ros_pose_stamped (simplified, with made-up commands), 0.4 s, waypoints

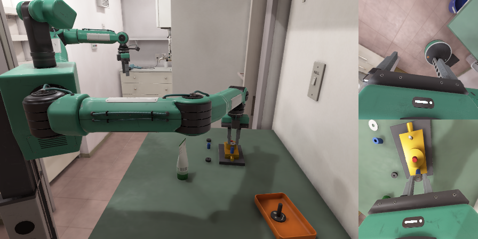R 739 -209 1105, -1 -1 -100, 86 -51 0, 23. L 419 525 1318, 0 0 -100, 0 -100 0, 110. Base. Camera 189 -931 1546, 35 86 -36, 92 -38 -1
right_pose: {position: {x: 0.7390, y: -0.2085, z: 1.1052}, orientation: {x: 0.868, y: 0.496, z: -0.005, w: 0.004}}
right_gripper: {position: 0.0231}
left_pose: {position: {x: 0.4188, y: 0.5253, z: 1.3185}, orientation: {x: 1.000, y: 0.001, z: 0.000, w: 0.001}}
left_gripper: {position: 0.1100}
base: {forward: 0.0000, left: 0.0000, turn_left: 0.000}

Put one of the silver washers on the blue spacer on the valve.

right_pose: {position: {x: 0.7394, y: -0.2085, z: 1.0986}, orientation: {x: 0.869, y: 0.494, z: -0.006, w: 0.003}}
right_gripper: {position: 0.0200}
left_pose: {position: {x: 0.4184, y: 0.5251, z: 1.3187}, orientation: {x: 1.000, y: 0.001, z: 0.000, w: 0.000}}
